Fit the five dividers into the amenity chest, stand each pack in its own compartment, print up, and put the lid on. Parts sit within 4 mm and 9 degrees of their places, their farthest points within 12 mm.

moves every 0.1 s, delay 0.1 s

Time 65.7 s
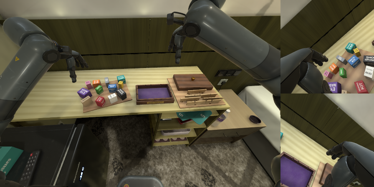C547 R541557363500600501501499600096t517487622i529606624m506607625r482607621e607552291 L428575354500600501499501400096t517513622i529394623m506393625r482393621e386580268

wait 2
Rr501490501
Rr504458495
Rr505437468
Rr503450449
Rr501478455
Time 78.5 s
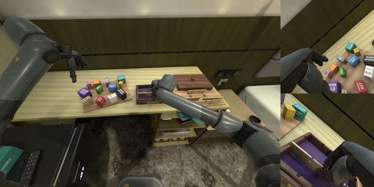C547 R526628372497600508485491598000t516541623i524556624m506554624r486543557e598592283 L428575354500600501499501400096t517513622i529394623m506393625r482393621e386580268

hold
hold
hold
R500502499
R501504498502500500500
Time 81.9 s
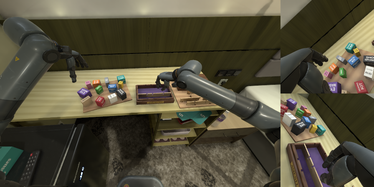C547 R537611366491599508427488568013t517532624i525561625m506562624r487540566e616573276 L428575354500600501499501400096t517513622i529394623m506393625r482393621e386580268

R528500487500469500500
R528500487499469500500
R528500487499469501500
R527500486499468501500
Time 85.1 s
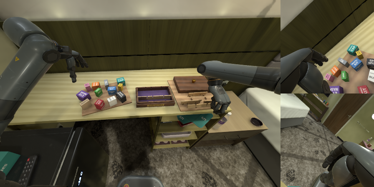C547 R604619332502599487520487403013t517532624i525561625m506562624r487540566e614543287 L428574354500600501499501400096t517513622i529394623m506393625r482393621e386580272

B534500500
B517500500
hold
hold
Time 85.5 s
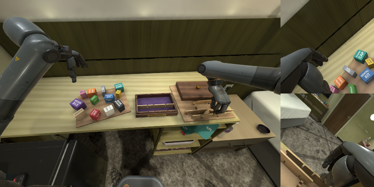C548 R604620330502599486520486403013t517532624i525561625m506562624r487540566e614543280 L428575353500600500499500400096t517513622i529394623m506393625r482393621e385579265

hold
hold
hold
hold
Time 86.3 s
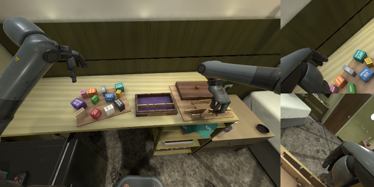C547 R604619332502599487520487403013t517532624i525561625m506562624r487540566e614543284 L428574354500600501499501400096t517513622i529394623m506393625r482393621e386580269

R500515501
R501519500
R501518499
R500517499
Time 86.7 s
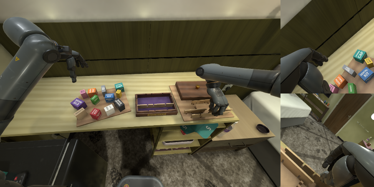C547 R605626332502599486520486403013t517532624i525561625m506562624r487540566e613546284 L428575354500600501499501400096t517513622i529394623m506393625r482393621e386580268

R499514500
R500508500
hold
R500500500
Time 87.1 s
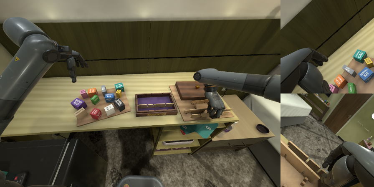C547 R605630332502599486520486403013t517532624i525561625m506562624r487540566e612548285 L428575354500600501499501400096t517513622i529394623m506393625r482393621e386580268

hold
Rt500503500i500496500m500498501
Rt500505500i499494500m500496501
Rt500505500i499494500m500495500
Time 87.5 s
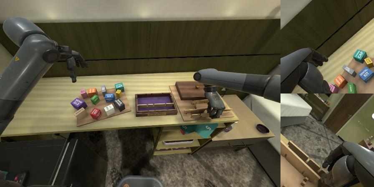C547 R605630332502599487520486403010t517533624i525559625m506561625r487540566e612548285 L428575354500600501499501400096t517513622i529394623m506393625r482393621e386580268

Rt500505500i499493499m500494499
Rt500500499m500494500
Rt500501499i500498499m500497500
Rt502514495i499493497m500496497r500500499
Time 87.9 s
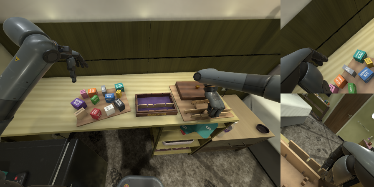C547 R605630332502599487520487403002t516535624i524554625m506553625r487540566e612548285 L428575354500600501499501400096t517513622i529394623m506393625r482393621e386580268

Rt504528489i499488495m500491494r500500497
R500498500t505535483i499483492m500487491
R500487500t505533484i499482492m500487492r500500497
R499474500r500500497
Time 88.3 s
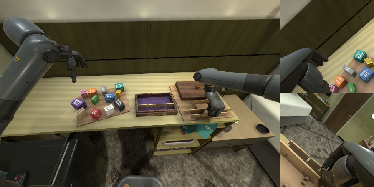C547 R604630332502599487520486403000t517539623i524554625m506553623r487540564e613547285 L428575354500600501499501400096t517513622i529394623m506393625r482393621e386580268

R496462501500503499500t505531484e502484496
R491457503499507500500r500500497e499482498
R484465507500517500500e496487503
R477478510500526500500r500501497
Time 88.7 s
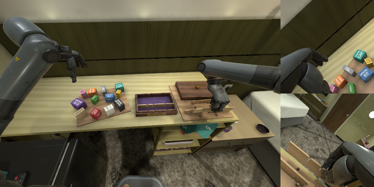C547 R601612334501599487507487401000t516539623i524554625m506553624r487541560e613541284 L428575354500600501499501400096t517513622i529394623m506393625r482393621e386580268

R474487511499530500500
R474493511500530500500
R474497510500530500500i498481491r500501499
R474498510500531500500e499498500
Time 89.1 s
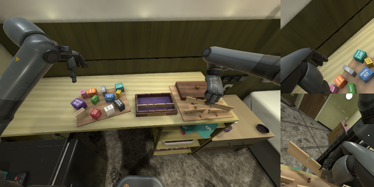C547 R590609338496599487469487406000t516539623i524554625m506553624r487541558e611541286 L428575354500600501499501400096t517513622i529394623m506393625r482393621e386580268

R474499510501531501500e502496497
R474500510501531501500e505497494
R474501510500531500500e506497492
R474501510500531500500e507496490
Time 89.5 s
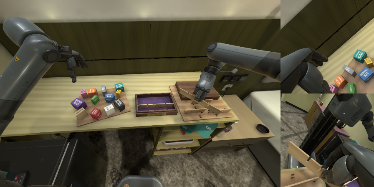C547 R579608342491599490430487430000t516539623i524554625m506553624r487542557e612540284 L428575354500600501499501400096t517513622i529394623m506393625r482393621e386580268

R474500510501531500500
R473500510501531500500
R474500510501531500500
R474501509501531500500
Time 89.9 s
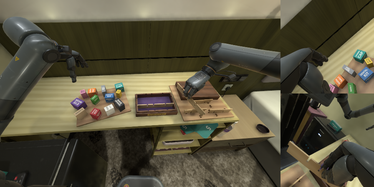C547 R567608347488599495406487468000t516539623i524554625m506553624r487542557e615537279 L428575354500600501499501400096t517513622i529394623m506393625r482393621e386579268

R473501510501531500500e507490485
R473500510501531500500e505488487
R473500510501531500500e503487489
R473501510501531499500
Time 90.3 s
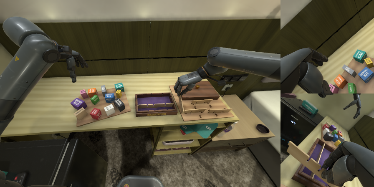C547 R555608352488599501402487514000t516539623i524554625m506553624r487542557e617533274 L428575354500600501499501400096t517513622i529394623m506393625r482393621e386580268

R475501509501530499500
R476500509501528499500
R480500507501522500500
R485500505502516500500e487478506
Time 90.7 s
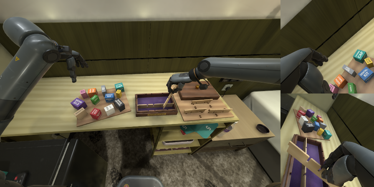C547 R544608356490599506418489556000t516539623i524554625m506553624r487542557e615526274 L428575354500600501499501400096t517513622i529394623m506393625r482393621e386580268

R489501504502512500500e485476506
R491500503501511500500e487483506
R490500502500510500500e496497504
R488500502500512500500e505514503
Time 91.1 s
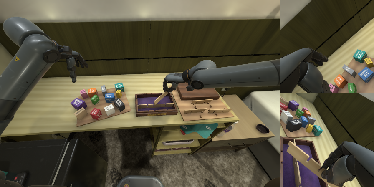C547 R541608358492599508427488568000t516539623i524554625m506553624r487542557e610519277 L428575354500600501499501400096t517513622i529394623m506393625r482393621e386579268

R483502505500518500500
R479503509500524500500
R475508512501526501500
R471514512501524501500
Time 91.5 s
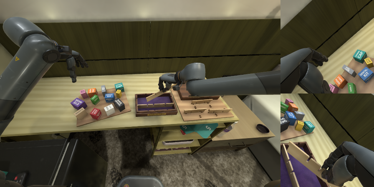C547 R532609360495599509449489585000t516539623i524554625m506553624r487542557e610531283 L428575354500600501499501400096t517513622i529394623m506393625r482393621e385580268

R478520508501516501500
R490522503501507500500
R499516500500502500500i498480490m500488493r500501499
hold
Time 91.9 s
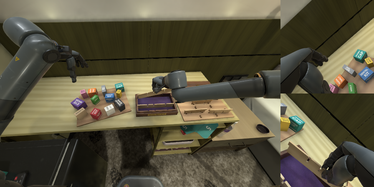C547 R526618363497599511467489594000t516539623i524554625m506553624r486542557e607539290 L428575354500600501499501400096t517513622i529394623m506393625r482393621e386579268

hold
hold
R500501499503501502500
R500502498506503504500
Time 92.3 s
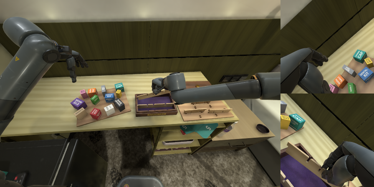C547 R525618363496599512467488594000t516539623i524554625m506553624r486543556e607540289 L428575354500600501499501400096t517513622i529394623m506393625r482393621e386580268

R501502498
R501503499
R500506500500500501500e499501501
R499509500
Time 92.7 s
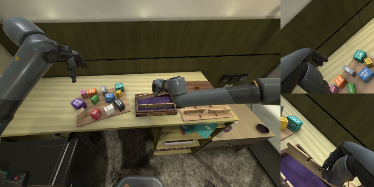C547 R525620363493598516470482594000t516539623i524554625m506553624r486543556e608543289 L428574354500600501499501400096t517513622i529394623m506393625r482393621e386580268

R499511501
R500512500
R501511499
R500509499500501500500
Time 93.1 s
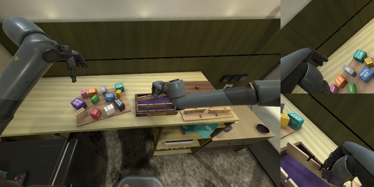C547 R525624363492598516470482594000t516539623i524554625m506553624r486543556e608545290 L428574354500600501499501400096t517513622i529394623m506393625r482393621e386579268

R499505500500505500500
R500502500500509500500
R500500499500512500500
R500499499500512499500
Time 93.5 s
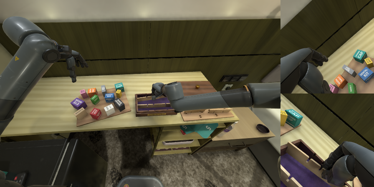C547 R526626363494598517479482596000t516539623i524554625m506553624r486543556e607548291 L428574354500600501499501400096t517513622i529394623m506393625r482393621e386579268

R500499500500508499500
hold
hold
hold
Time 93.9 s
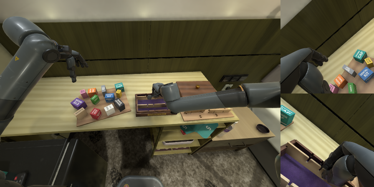C547 R525626363496598517488483598000t516539623i524554625m506553624r486543556e605548292 L428574354500600501499501400096t517513622i529394623m506393625r482393621e386579268

hold
R500500499500501500500
R500501500
R500502500500501500500
R500503500
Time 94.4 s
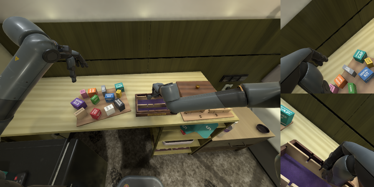C547 R525626363496598517490482598000t516539623i524554625m506554624r486543556e605549293 L428574354500600501499501400096t517513622i529394623m506393625r482393621e386579268

R500505500
R500508500
R500510500
R501512500e497503502
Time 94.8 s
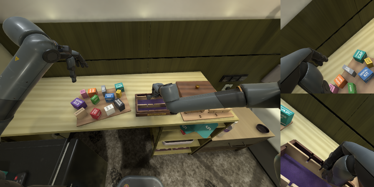C547 R525627363496598518490482598000t516539623i524553624m506554624r486543556e605550293 L428574354500600501499501400096t517513622i529394623m506393625r482393621e386580269

R501513500
R501514500
R501514500
R501514501
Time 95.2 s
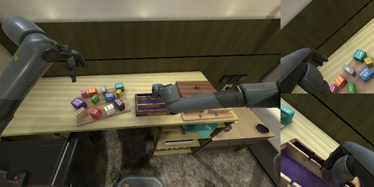C547 R525629363496598518490482598000t516539623i524554625m506553623r486543556e605550294 L428574354500600501499501400096t517513622i529394623m506393625r482393621e386579269

R500513500
R500513500t507531485m500488494
R501514500
R501516500t505531484i499482492m500487493
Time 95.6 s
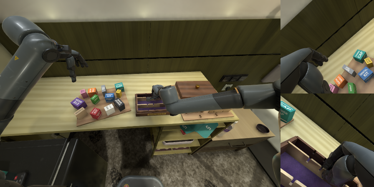C547 R525630364496598518490481598000t516539623i524554624m506553623r486543556e604551294 L428574354500600501499501400096t517513622i529394623m506393625r482393621e386579269

R500517500498500500500
R500502503500500500500
R501502502499500500500
R500503502
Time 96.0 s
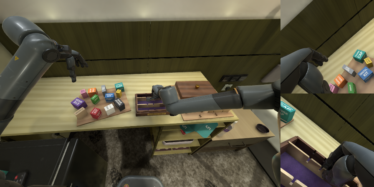C547 R525630363496598518490481598000t516540623i524554625m506554624r486543556e604551293 L428574354500600501499501400096t517513622i529394623m506393625r482393621e386579268

hold
hold
hold
R500502499498500500500t505528487i499484493m500487493
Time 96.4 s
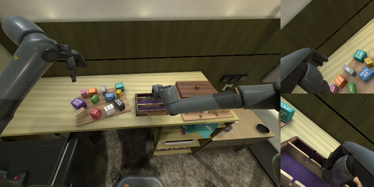C547 R525630364496598518490481598000t516540623i524554625m506554624r486543556e604551294 L428574354500600501499501400096t517513622i529394623m506393625r482393621e386579269

R501501498t502513495i499492497m500494497
Rt500499500i500501500m500501500
R500501499
Rt500499500i500502500m500502500
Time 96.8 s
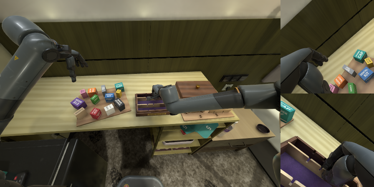C547 R525630363496599517490483598001t516538623i524556625m506555624r486543556e605550293 L428574354500600501499501400096t517513622i529394623m506393625r482393621e386579268

R500498500t500499500i500502500m500502500
R500487500t500497500i500503500m500503500
R501472500t500494500i501506499m500505500r500498504
R507461498t501495500i500504499r500497506e508474490
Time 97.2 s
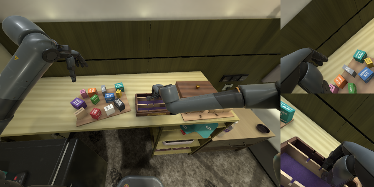C547 R526624363496599517490483598008t516534623i525559625m506559624r486543557e606547292 L428574354500600501499501400096t517513622i529394623m506393625r482393621e386579268

R515458497500499499500t501498501r500498507
R530469494499498499500r500499506
R543484491499497500500r500500504
R551494489499497500500r500500503
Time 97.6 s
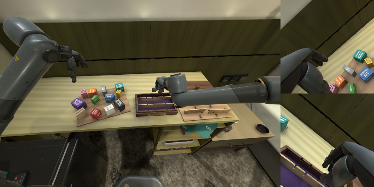C547 R535612361497599516488484598013t517532624i525562624m506562624r487540565e615539281 L428575354500600501499501400096t517513622i529394623m506393625r482393621e386580268

R552498489
R551500489499498499500
R551501489
R551501489499498499500
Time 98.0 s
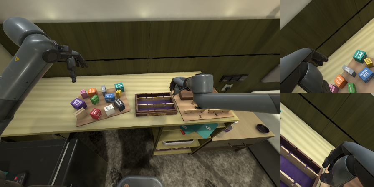C547 R557611356497599515484484598012t517532624i525562624m506562624r487540567e624536262 L428575354500600501499501400096t517513622i529394623m506393625r482393621e385580268

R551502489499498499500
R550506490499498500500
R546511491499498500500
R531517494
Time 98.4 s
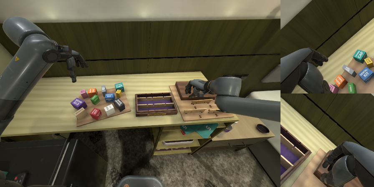C547 R579613352497599514481486597012t517532624i525562624m506562624r487540567e627534248 L428575354500600501499501400096t517513622i529394623m506393625r482393621e386580268

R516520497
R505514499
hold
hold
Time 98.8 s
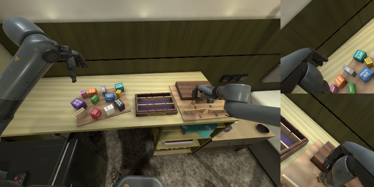C547 R585619350497599513481486597012t517532624i525562624m506562624r487540567e627535248 L428575354500600501499501400096t517513622i529394623m506393625r482393621e386579268

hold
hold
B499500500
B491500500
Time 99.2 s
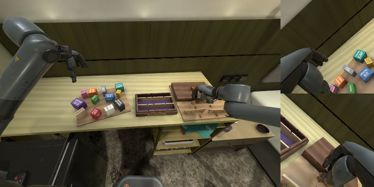C547 R585619350497599514481486597012t517532624i525562624m506562624r487540567e627535248 L428575354500600501499501400096t517513622i529394623m506393625r482393621e386579268

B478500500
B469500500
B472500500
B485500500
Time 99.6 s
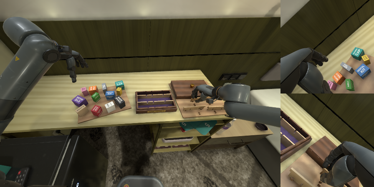C547 R585619351497599514481486597012t517532624i525562624m506562624r487540567e627535249 L428574354500600501499501400096t517513622i529394623m506393625r482393621e386580270

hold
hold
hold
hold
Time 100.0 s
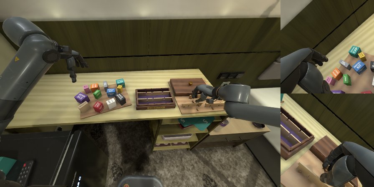C548 R585620350497599513481487597012t517532624i525562624m506562624r487540567e627535246 L428575354500600500499500400096t517513622i529394623m506393625r482393621e386579266

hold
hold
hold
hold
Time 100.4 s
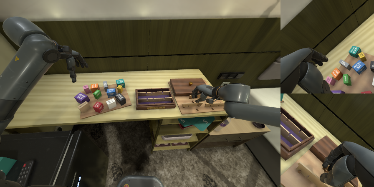C547 R585619351497599514481486597012t517532624i525562624m506562624r487540567e627535248 L428574354500600501499501400096t517513622i529394623m506393625r482393621e386580268

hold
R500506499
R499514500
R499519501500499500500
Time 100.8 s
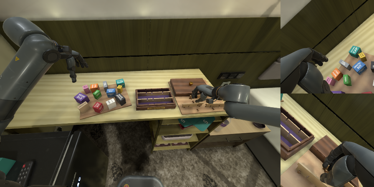C547 R585621351497599514481486597012t517532624i525562624m506562624r487540567e627536250 L428574354500600501499501400096t517513622i529394623m506393625r482393621e386580268

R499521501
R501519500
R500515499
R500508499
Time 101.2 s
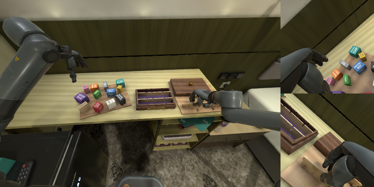C547 R585630351497599513480486597012t517532624i525562624m506562624r487540567e627540252 L428575354500600501499501400096t517513622i529394623m506393625r482393621e386580268

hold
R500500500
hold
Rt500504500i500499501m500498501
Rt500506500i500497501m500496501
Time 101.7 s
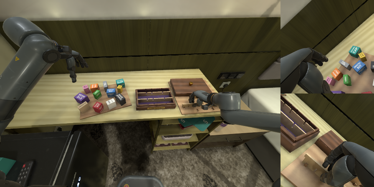C547 R585631351497599513480486597010t517534624i525561625m506561625r487540567e627540253 L428575354500600501499501400096t517513622i529394623m506393625r482393621e386580268

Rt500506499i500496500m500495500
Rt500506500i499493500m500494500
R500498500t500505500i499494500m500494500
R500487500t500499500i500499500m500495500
